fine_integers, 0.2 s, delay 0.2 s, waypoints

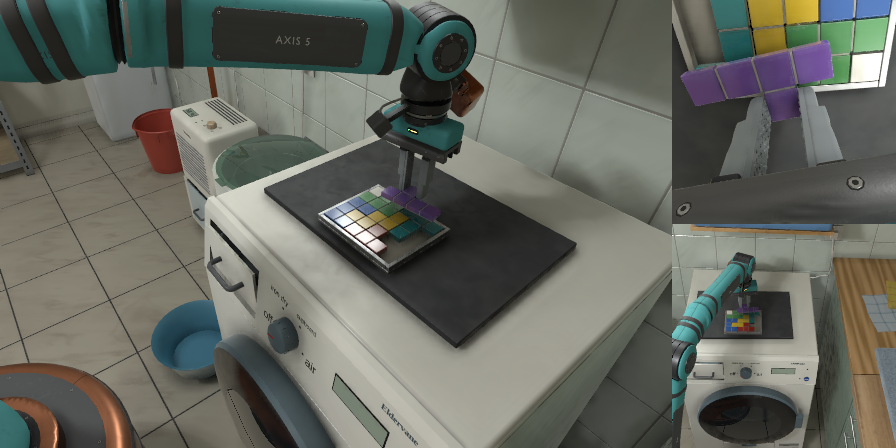R 774 -353 74, 0 0 -100, -7 100 0, 23. Camera 259 -697 483, 55 55 -63, 72 -70 1
77391,-35252,7412,-1052,31366,-35,2261

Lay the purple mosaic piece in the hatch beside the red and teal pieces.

72027,-36871,7088,-14330,27991,-8,1292
